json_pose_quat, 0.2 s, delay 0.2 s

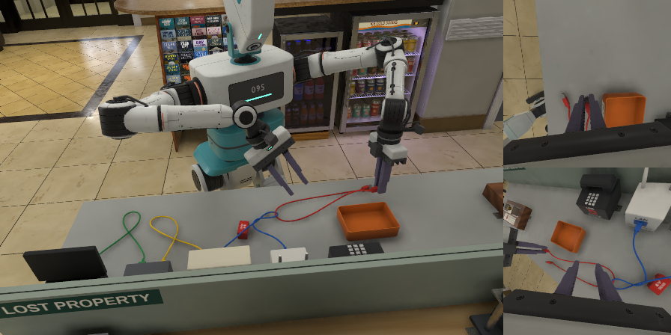R 456 -58 140, 32 43 -85, -9 -88 -48, 40. L 519 217 55, 7 -4 -100, 96 -27 7, 11. Base. Camera 1081 -514 762, -72 37 -59, 48 87 -5
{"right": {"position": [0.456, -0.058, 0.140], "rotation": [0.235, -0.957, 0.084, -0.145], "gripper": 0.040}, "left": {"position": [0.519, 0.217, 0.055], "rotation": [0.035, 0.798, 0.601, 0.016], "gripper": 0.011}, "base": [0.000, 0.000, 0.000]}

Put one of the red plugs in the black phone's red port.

{"right": {"position": [0.463, -0.021, 0.143], "rotation": [0.278, -0.940, 0.095, -0.172]}, "left": {"position": [0.528, 0.177, 0.076], "rotation": [0.161, 0.902, 0.400, 0.035], "gripper": 0.000}}
